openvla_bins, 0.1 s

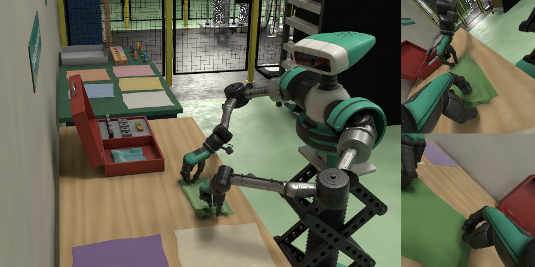R -38 184 1864, -19 92 34, -89 -2 -46, 4, tips 15 38 125, 24 56 126, 6 56 125, -10 40 66, -22 39 59. L 51 263 1677, -4 89 46, 27 46 -85, 40, tips 15 -19 124, 24 -75 125, 6 -74 125, -10 -40 66, -22 -39 59. Base. Camera 951, 2 -91 -41

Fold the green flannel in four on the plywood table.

128 128 128 128 128 128 22 128 128 128 128 128 128 128 128 128 128 128 128 128 128 128 128 129 128 128 128 128 105 128 128 128 128 128 128 128 128 128 128 128 128 128 128 128 128 128 128
